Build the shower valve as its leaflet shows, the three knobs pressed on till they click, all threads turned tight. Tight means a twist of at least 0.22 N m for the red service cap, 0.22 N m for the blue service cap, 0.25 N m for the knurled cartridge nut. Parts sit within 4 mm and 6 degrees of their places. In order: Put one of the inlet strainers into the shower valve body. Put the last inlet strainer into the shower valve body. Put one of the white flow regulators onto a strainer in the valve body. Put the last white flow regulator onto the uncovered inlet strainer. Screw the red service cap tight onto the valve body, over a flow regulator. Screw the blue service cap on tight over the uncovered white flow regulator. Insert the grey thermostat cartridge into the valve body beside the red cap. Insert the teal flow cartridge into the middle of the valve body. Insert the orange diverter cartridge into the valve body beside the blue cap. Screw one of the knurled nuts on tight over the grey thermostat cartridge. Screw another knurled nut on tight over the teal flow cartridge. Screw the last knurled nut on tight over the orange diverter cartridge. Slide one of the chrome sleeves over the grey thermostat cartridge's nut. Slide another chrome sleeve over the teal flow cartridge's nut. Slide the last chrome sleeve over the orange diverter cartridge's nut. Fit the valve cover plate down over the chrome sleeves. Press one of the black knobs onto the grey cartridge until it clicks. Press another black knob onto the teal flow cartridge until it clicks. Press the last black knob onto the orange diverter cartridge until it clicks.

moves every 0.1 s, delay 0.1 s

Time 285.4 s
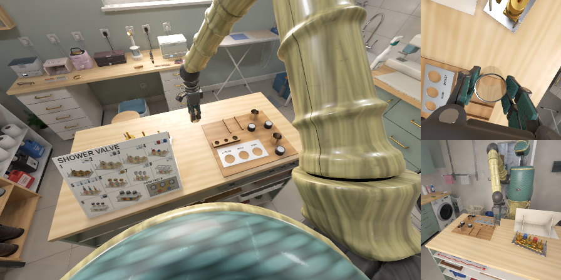C550 R473640412500600500460500592053e530494352 E484550

R433500489500473501500e472517505
R434500489500473501500e471520505
R434500489500473501500e471521504
R433500489500473500500e469524504
R433500489500473500500
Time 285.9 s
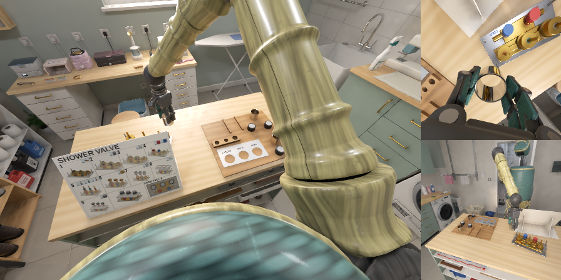C550 R437640405500600500421500561053e513504355 E484550

R433500489500473501500
R434500489500473501500e467529500
R438500489500475501500e467530499
R443501491500477501500e467530497
R451501492500480501500e471527496
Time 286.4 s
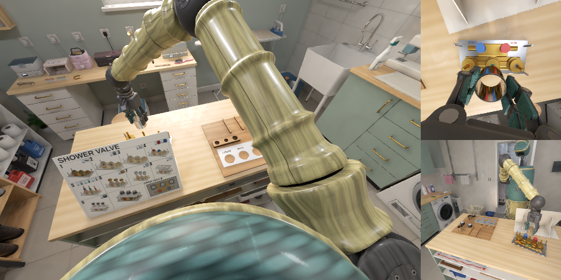C550 R402640399500600499401500515053e495519355 E484550

R460503493501483500500e474524495
R473511496501489500500e481522497
R484521497500494501500
R494528499500497501500
R499529500
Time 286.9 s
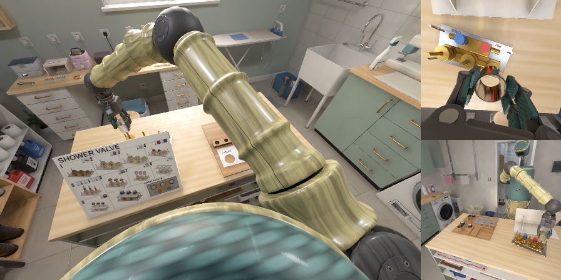C550 R383645396500600499401500489053e482533353 E484550

R501523500
R500515500
R500507500
hold
hold
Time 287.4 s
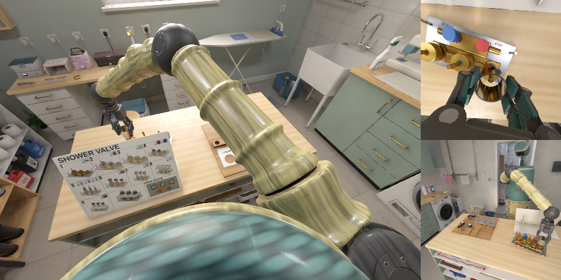C550 R383656395500600499401500488053e480539354 E484550

hold
hold
R501504498
R502509497
R501511498
R500510499
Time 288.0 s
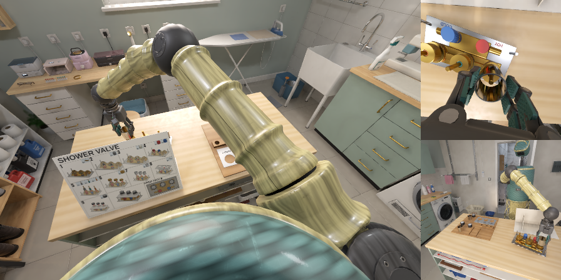C550 R383658395500600500401500488053e480540354 E484550

R500511499e500508502
R500513500e499510502
R500516500e498512502
R500518500e497512501
R500513499e497509501
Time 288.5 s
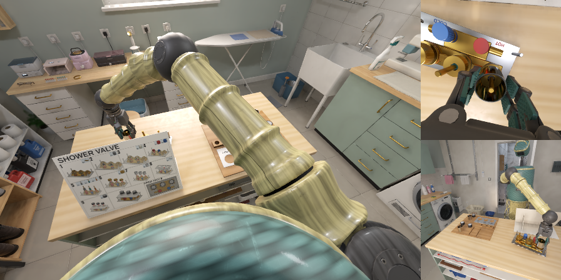C550 R383664395500600499401500488053e479545354 E484550

hold
R500500500
hold
R500500500500500500514
hold
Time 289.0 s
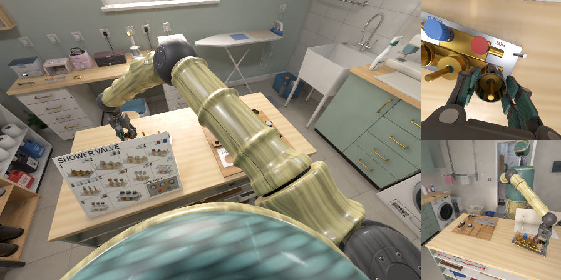C550 R383668395500600499401500488053e478547355 E484550

hold
hold
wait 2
R500489500
R502477500
R508464502
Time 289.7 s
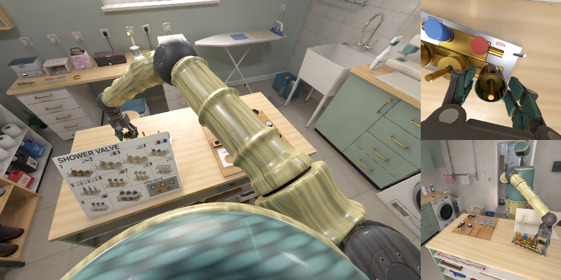C550 R383666395500600499401500488067e479546354 E484550

R517459504500500500505e520467503
R531461510e531464507
R545469514e539465510
R556480517e545470513
R562489519e548476514
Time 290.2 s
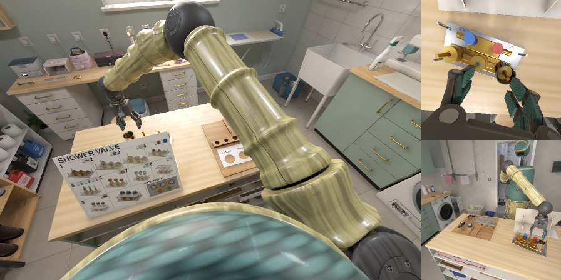C550 R396648399499600500401499488072e491528357 E484550

R565496520e549481513
R566500519e548485512
R565500519e548487511
R565500519e548489509
R564500519e547491507
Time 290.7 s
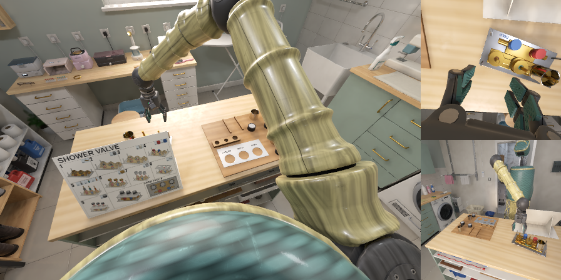C550 R429645410499600500401499488072e517517364 E484550

R565501519e547493506
R565499519e548494505
R565499519e548495503
R564500519e546498502
R564500519e546499501
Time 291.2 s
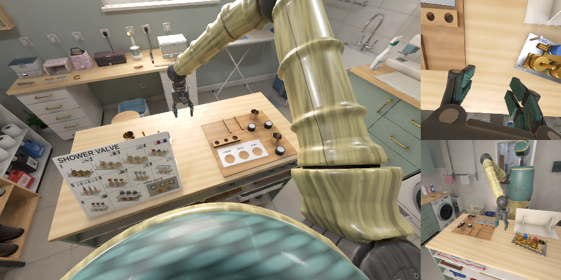C550 R464645421499600500401499488072e544513367 E484550

R563500519e546501499
R564500519e545502498
R564500518e545504497
R564499518e544504496
R563500518e542506495
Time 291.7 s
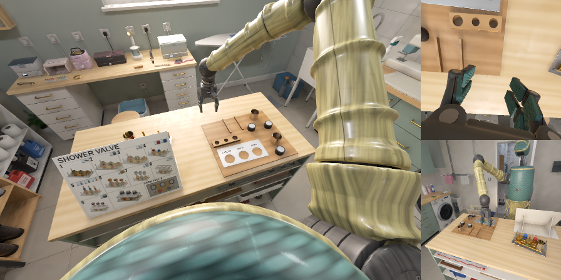C550 R498645432499600500401499488072e569514367 E484550

R563500519e541508494
R563500519e539509493
R564499519e538509492
R564500519499500499500e536511492
R563501518e534513493
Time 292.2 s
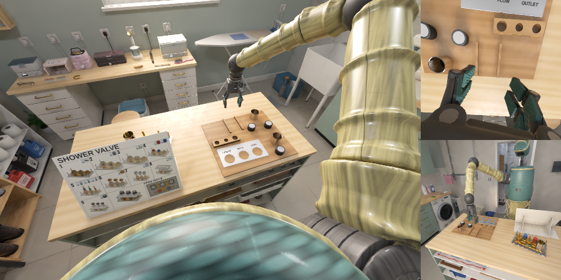C550 R533645443499600500401500488072e592518363 E484550

R561507518e531516494
R558513518e526519496
R549523514e519523500
R537531511
R521533507
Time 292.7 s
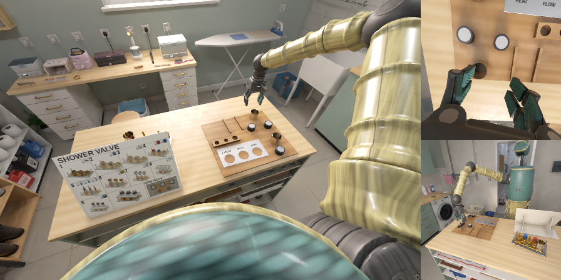C550 R564650453500600499401500488072e607528361 E484550

R510531503
R502524500
R500516500
R499507499501500500500
R499502499
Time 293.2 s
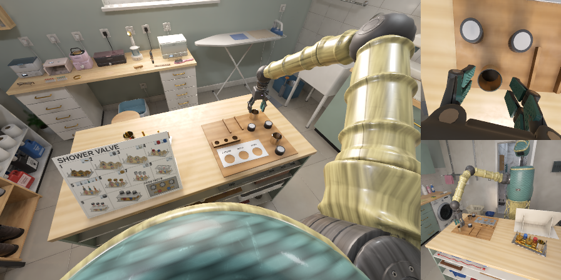C550 R571665456500600499401500488072e607537365 E484550

hold
R499499500
hold
hold
hold
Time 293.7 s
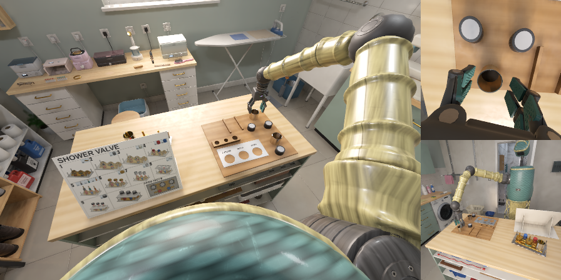C550 R571666456500600500401500488072e607537365 E484550

hold
R499499499
R498499499
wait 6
R501508502
R502517504
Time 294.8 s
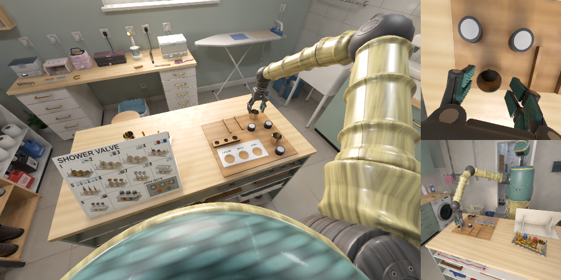C550 R570666456500600500401500488072e607537365 E484550

R501521502e498516506
R499517501e500513504
R500509499e500507502
hold
R499499499
